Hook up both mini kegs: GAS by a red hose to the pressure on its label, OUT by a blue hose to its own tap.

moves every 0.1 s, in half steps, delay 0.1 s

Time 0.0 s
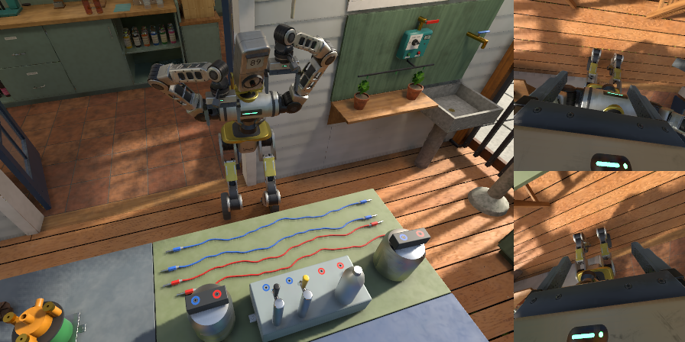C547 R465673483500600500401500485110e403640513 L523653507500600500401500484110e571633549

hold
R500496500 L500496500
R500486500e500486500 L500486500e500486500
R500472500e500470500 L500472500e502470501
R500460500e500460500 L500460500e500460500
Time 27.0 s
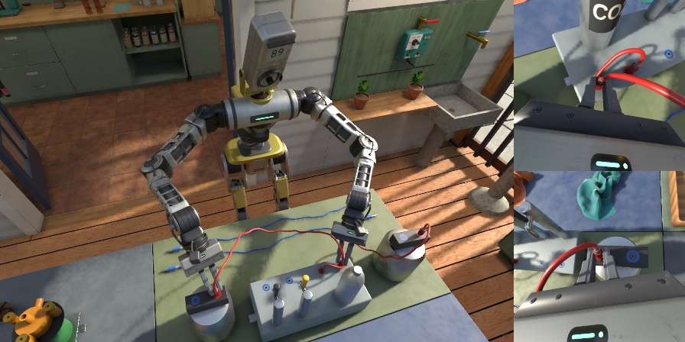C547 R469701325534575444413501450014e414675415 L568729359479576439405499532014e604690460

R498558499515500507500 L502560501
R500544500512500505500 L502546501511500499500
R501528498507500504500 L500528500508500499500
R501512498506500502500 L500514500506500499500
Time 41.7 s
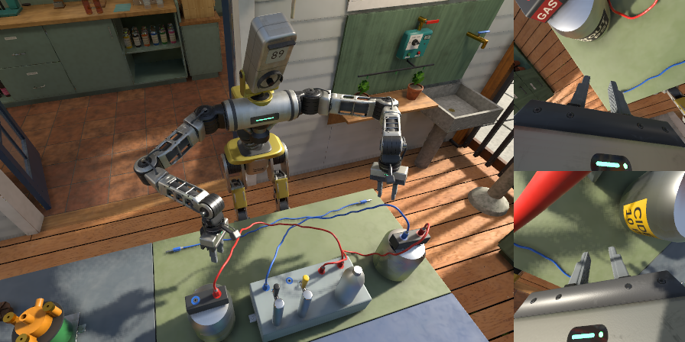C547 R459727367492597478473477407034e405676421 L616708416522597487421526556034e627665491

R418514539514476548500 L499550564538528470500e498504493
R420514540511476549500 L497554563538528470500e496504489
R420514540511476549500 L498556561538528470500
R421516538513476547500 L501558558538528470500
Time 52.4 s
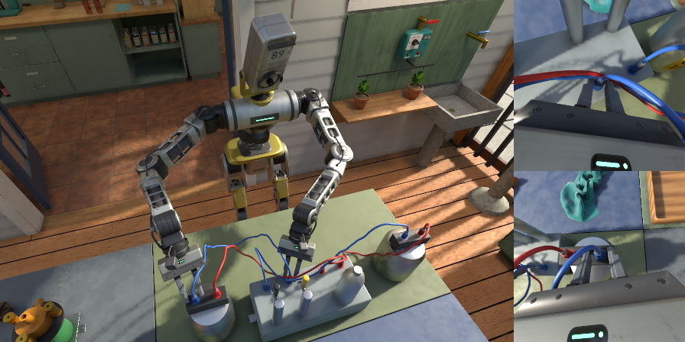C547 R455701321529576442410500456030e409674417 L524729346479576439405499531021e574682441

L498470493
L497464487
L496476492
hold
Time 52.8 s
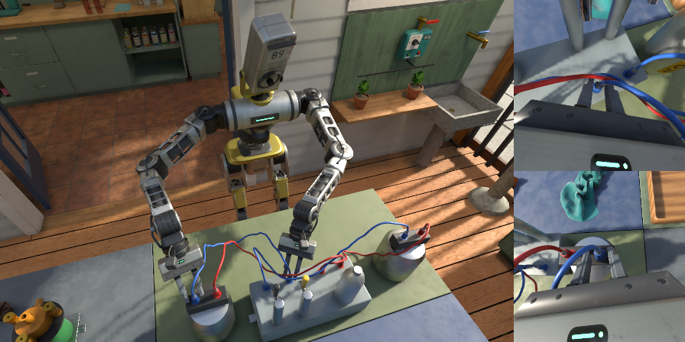C547 R455701321529576442410500456030e409674417 L523722345479576439405499531021e572679440

hold
L500500500500500500489
hold
hold
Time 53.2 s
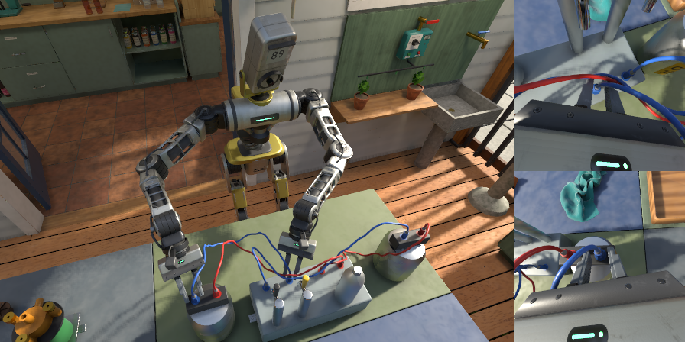C547 R455701321529576442410500456030e409674417 L523722345479577439405499531010e572679440

hold
L500502500
L500508500
L500516500
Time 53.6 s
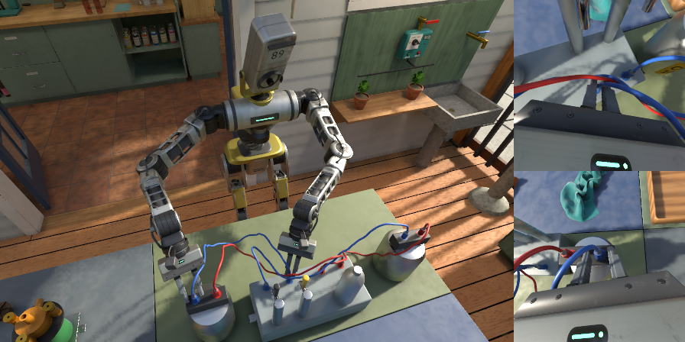C547 R455701321529576442410500456030e409674417 L523722345479577439405499531010e572680440

L500524500503500500500
L498528499507500498500
L500540500
L500550500510500498500
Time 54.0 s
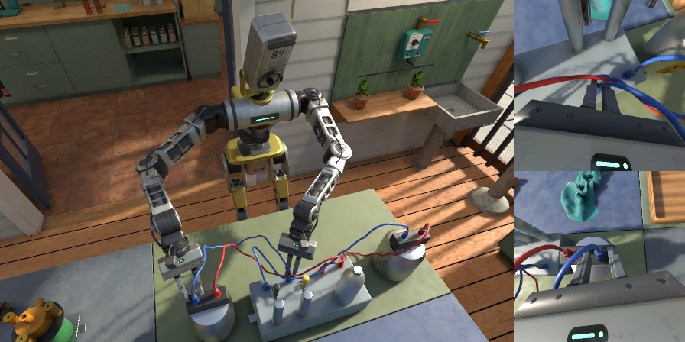C547 R455700322529576441410500456030e409674417 L523723345480577439405499531010e571680440

R499506494 L500560500
L500568500513500497500
R499508492501500498500 L500570500
hold
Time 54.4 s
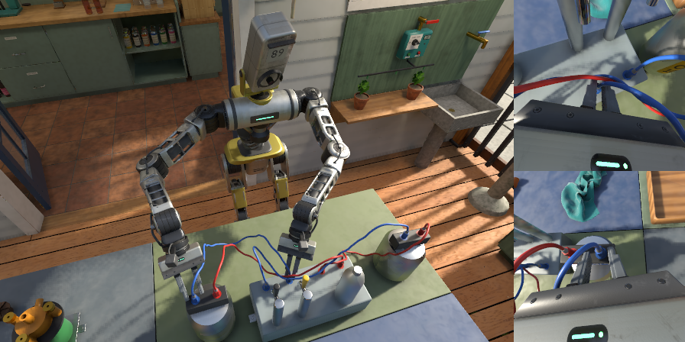C547 R455700322529576441410500456030e409674417 L523724345480578440405499532010e569680440

hold
L500566500
L500548500507500498500
L500528500503500500500
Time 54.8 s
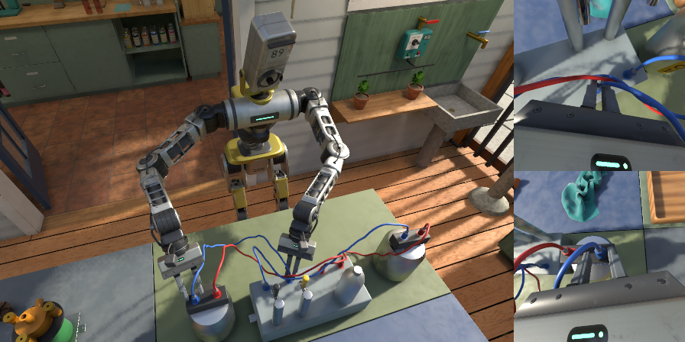C547 R455700322529576441410500456030e409674417 L523724345480577440405500532010e570680440

L498516499502500501500
L498506499500500503500e504498501
Le501492498
L498504499
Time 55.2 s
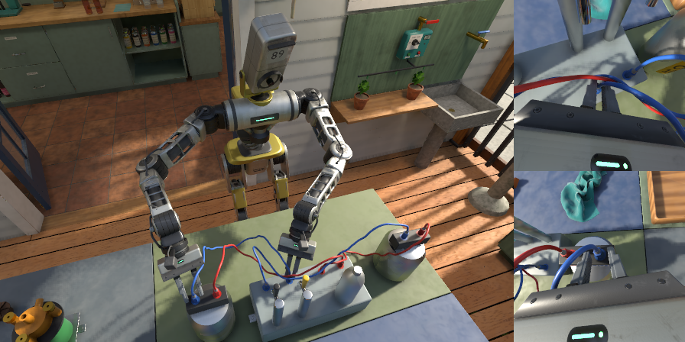C547 R455701321529576442410501456030e409674417 L523724345479577439405499532010e572680440

hold
hold
hold
hold
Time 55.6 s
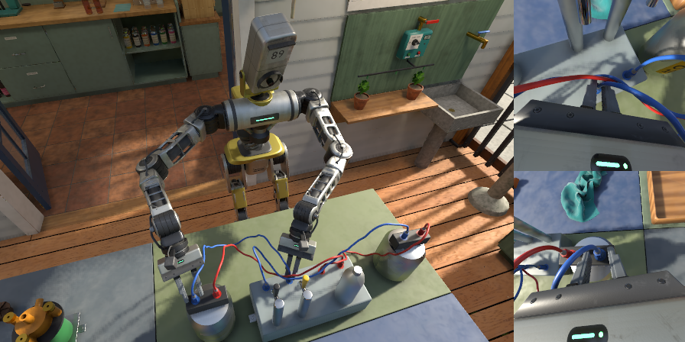C547 R455701321529576442410501456030e409674417 L523724345479577439405499532010e572679440

R501502498
hold
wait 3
L498502499500500500520
R499502502500500500504 L500496500500500500524
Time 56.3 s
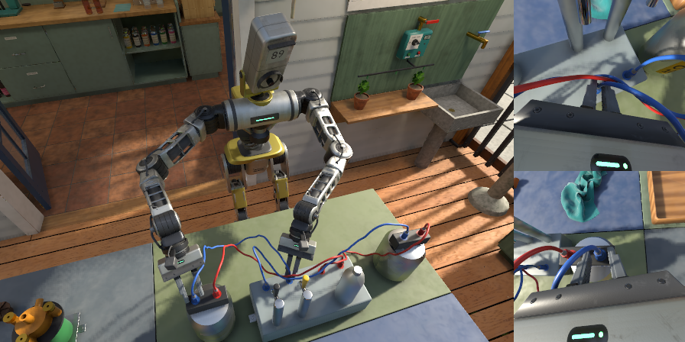C547 R455701321529576442410501456030e409674417 L523724345479577439405499532025e572679440

R495494509 L502488510
R489482519 L508476522
R479468535505500504500 L512462541504500498500
R467456548510500506500 L515444557511500496500
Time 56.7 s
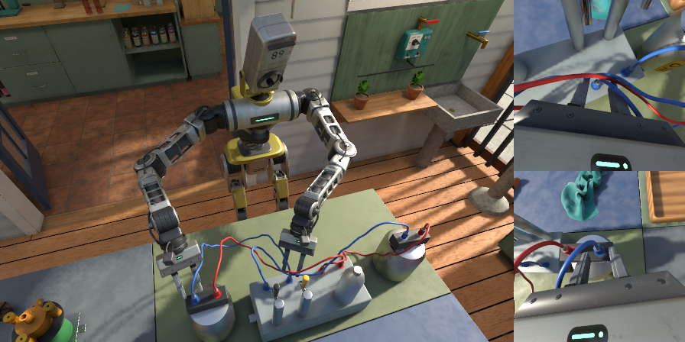C547 R452697325528577443410500456034e406673420 L525719350479578440405499532034e578677441

R454448558519500508500 L513426571519500493500
R443444565524500512500 L507418579526500491500
R445452572524500512500 L496426586528500492500
R453464578525500511500 L488442589526500491500
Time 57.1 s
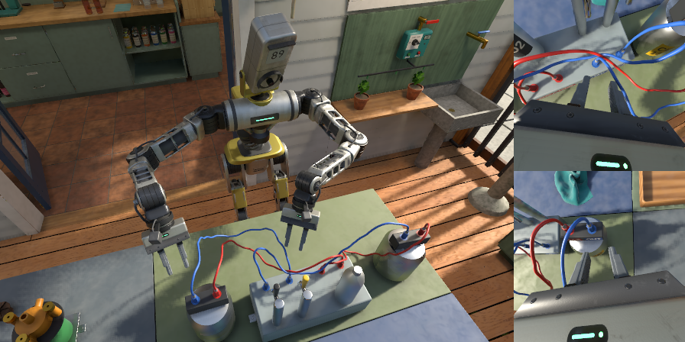C547 R441685340522587455410500456034e400667424 L526702367484587454405499531034e584667443

R465476570522500511500 L485460581522500492500
R477482559516500508500 L483474567518500494500e499470502
R485490542512500505500 L489486548514500496500
R493494528507500504500 L492492532510500498500
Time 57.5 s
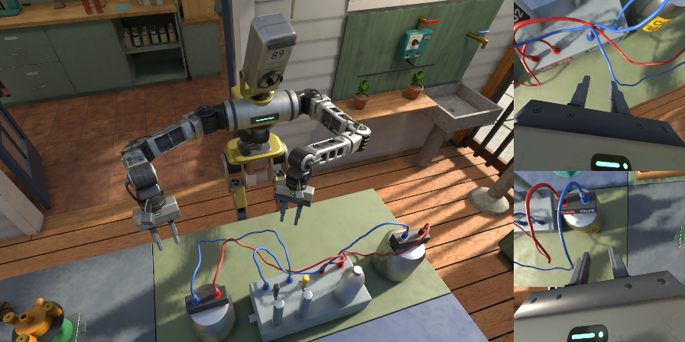C547 R435681353517593466410500456034e396665427 L523695381488593466405500531034e585660444

R497498513 L496496515
hold
R500502500503500500500
hold
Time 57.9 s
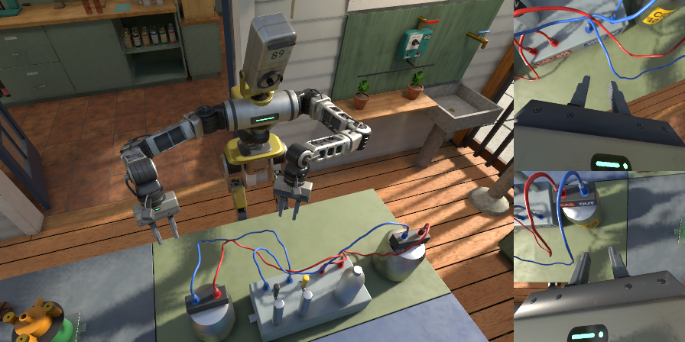C547 R435681355516594468410500456034e396664427 L522695383489594468405499531034e585660444

R500500500500500500500
hold
R498500499
hold
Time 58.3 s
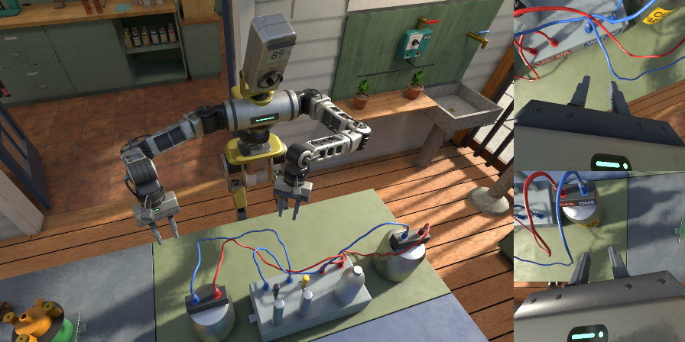C547 R435681354516594468410500456034e396664427 L522695383489594468405499531034e585660444

hold
hold
hold
hold
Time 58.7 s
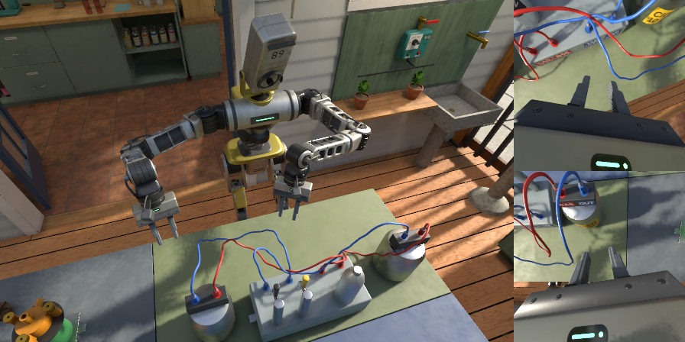C547 R435681354516594468410500456034e396664427 L522695383489594468405499531034e585660444

hold
hold
hold
hold
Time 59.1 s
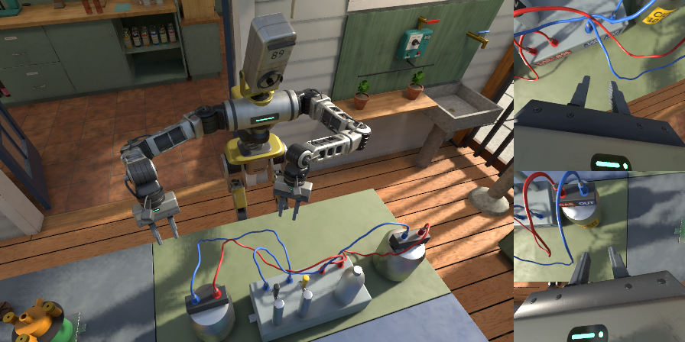C547 R435681354516594468410500456034e396664427 L522695383489594468405499531034e585660444

done
